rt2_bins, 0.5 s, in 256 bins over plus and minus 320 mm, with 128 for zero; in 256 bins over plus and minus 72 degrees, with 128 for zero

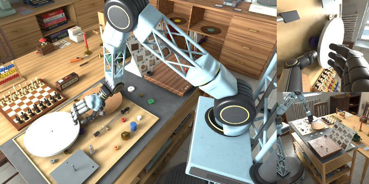R 756 49 891, 55 56 -62, 43 44 79, 36, tips 0 -31 176, 30 28 178, 0 28 178, -30 28 178. Base. Camera 223 590 1709, 25 -70 -67, -95 -32 -1

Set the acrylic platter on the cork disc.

0 133 131 122 128 128 128 195 128 128 128 128 128 128 128 128 128 128 128 128 128 128 128
